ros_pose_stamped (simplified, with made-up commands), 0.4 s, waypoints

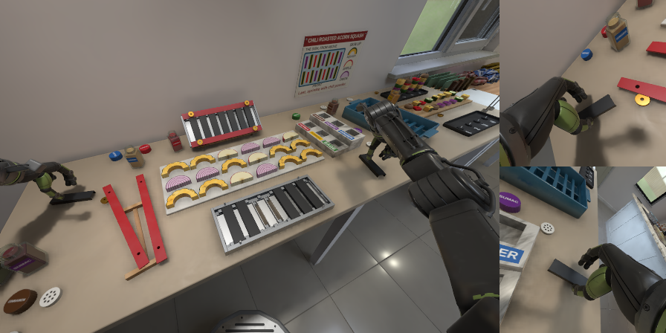R 634 -491 55, -1 0 -100, 16 -99 0, 42, tips 15 18 125, 24 75 125, 6 75 125, -10 40 66, -22 40 59. L 474 598 54, -1 1 -100, -98 -17 1, 42, tips 14 -19 124, 24 -75 125, 6 -75 125, -10 -40 66, -22 -40 59. Base. Head 0 44. Camera 105 1 514, 72 0 -70, 0 -100 0
right_pose: {position: {x: 0.6340, y: -0.4914, z: 0.0548}, orientation: {x: 0.997, y: 0.082, z: -0.006, w: 0.001}}
right_gripper: {position: 0.0417}
right_thumb: {thumb_x: 0.0148, thumb_y: 0.0185, thumb_z: 0.1247}
right_index: {index_x: 0.0235, index_y: 0.0752, index_z: 0.1255}
right_middle: {middle_x: 0.0060, middle_y: 0.0751, middle_z: 0.1250}
right_ring: {ring_x: -0.0095, ring_y: 0.0400, ring_z: 0.0660}
right_little: {little_x: -0.0217, little_y: 0.0396, little_z: 0.0593}
left_pose: {position: {x: 0.4745, y: 0.5982, z: 0.0541}, orientation: {x: -0.766, y: 0.643, z: 0.007, w: 0.000}}
left_gripper: {position: 0.0415}
left_thumb: {thumb_x: 0.0145, thumb_y: -0.0186, thumb_z: 0.1240}
left_index: {index_x: 0.0237, index_y: -0.0749, index_z: 0.1251}
left_middle: {middle_x: 0.0064, middle_y: -0.0754, middle_z: 0.1252}
left_ring: {ring_x: -0.0099, ring_y: -0.0402, ring_z: 0.0663}
left_little: {little_x: -0.0217, little_y: -0.0395, little_z: 0.0594}
base: {forward: 0.0000, left: 0.0000, turn_left: 0.000}
head: {pan: -0.001, tilt: 0.767}

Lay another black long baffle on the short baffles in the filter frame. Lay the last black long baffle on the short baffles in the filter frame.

right_pose: {position: {x: 0.6356, y: -0.4936, z: 0.0348}, orientation: {x: 0.996, y: 0.090, z: -0.003, w: 0.002}}
right_thumb: {thumb_x: 0.0149, thumb_y: 0.0183, thumb_z: 0.1247}
right_index: {index_x: 0.0235, index_y: 0.0753, index_z: 0.1249}
right_ring: {ring_x: -0.0096, ring_y: 0.0399, ring_z: 0.0660}
right_little: {little_x: -0.0215, little_y: 0.0396, little_z: 0.0594}
left_pose: {position: {x: 0.4754, y: 0.6021, z: 0.0345}, orientation: {x: -0.769, y: 0.639, z: 0.007, w: 0.000}}
left_thumb: {thumb_x: 0.0146, thumb_y: -0.0185, thumb_z: 0.1240}
left_index: {index_x: 0.0237, index_y: -0.0750, index_z: 0.1251}
left_middle: {middle_x: 0.0064, middle_y: -0.0754, middle_z: 0.1251}
left_little: {little_x: -0.0214, little_y: -0.0395, little_z: 0.0595}
